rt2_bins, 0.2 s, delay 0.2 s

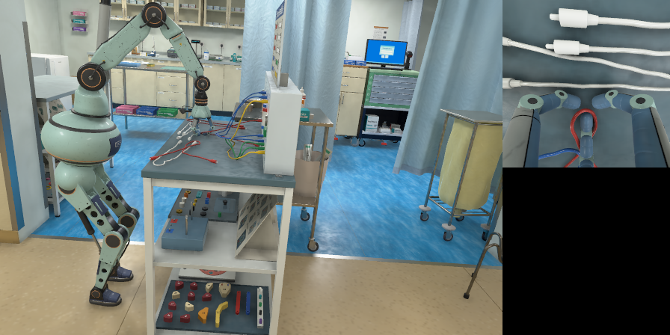R 440 88 859, 1 0 -100, 50 86 0, 20, tips 0 -18 133, 16 9 132, -15 9 132. Base. Camera 658 -1708 1336, 2 94 -33, 100 0 7

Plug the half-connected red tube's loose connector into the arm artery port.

0 128 128 127 128 128 128 236 128 129 128 127 128 128 129 127 128 128 128 128
